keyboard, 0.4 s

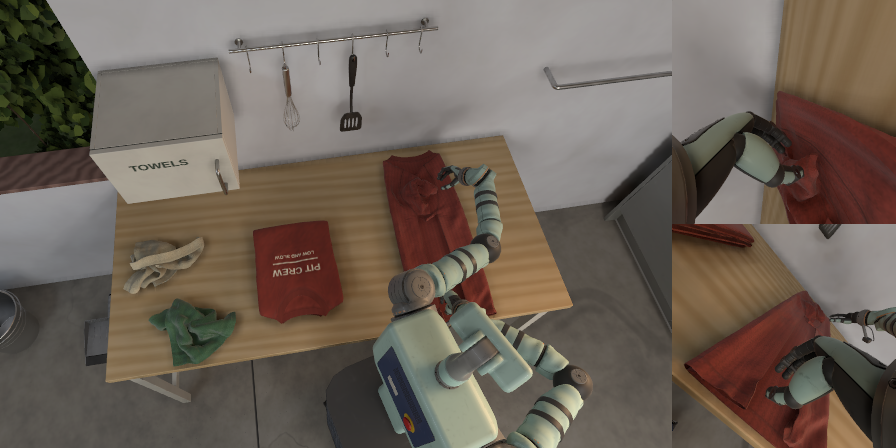R 357 1461 463, 0 100 0, -16 0 99, 21, tips 12 23 105, 18 56 105, 3 57 105. L 401 1471 943, -56 82 -9, 5 -7 -100, 29, tips 12 -18 105, 17 -60 105, 3 -61 105. Base. Camera 2335, 0 89 46, 100 0 0

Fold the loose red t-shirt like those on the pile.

R> d8 r13 w1 z10 thumb 0 -3 0 index 0 3 0 middle 0 4 0 L> d1 r27 s8 i3 q3 l7 z4 thumb 0 1 0 index 0 -1 0 middle 0 -2 0
